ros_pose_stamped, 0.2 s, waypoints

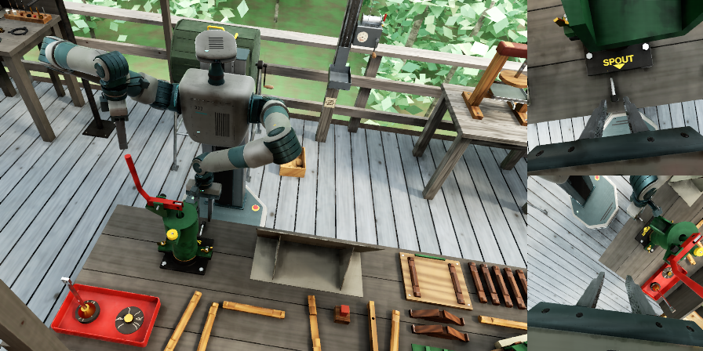R 498 -207 433, 4 -8 -100, 87 50 0, 50. L 467 36 41, 21 0 -98, 0 -100 0, 39. Base. Camera 1307 310 1206, -69 -4 -72, -14 99 8
right_pose: {position: {x: 0.4982, y: -0.2072, z: 0.4333}, orientation: {x: 0.501, y: 0.864, z: -0.025, w: 0.040}}
right_gripper: {position: 0.0496}
left_pose: {position: {x: 0.4665, y: 0.0357, z: 0.0409}, orientation: {x: 0.995, y: -0.002, z: 0.104, w: 0.000}}
left_gripper: {position: 0.0389}
base: {forward: 0.0000, left: 0.0000, turn_left: 0.000}

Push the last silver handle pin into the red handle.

right_pose: {position: {x: 0.4984, y: -0.2075, z: 0.4331}, orientation: {x: 0.501, y: 0.864, z: -0.025, w: 0.040}}
left_pose: {position: {x: 0.4696, y: 0.0360, z: 0.0220}, orientation: {x: 0.994, y: 0.002, z: 0.107, w: 0.000}}
base: {forward: -0.0002, left: -0.0002, turn_left: 0.000}
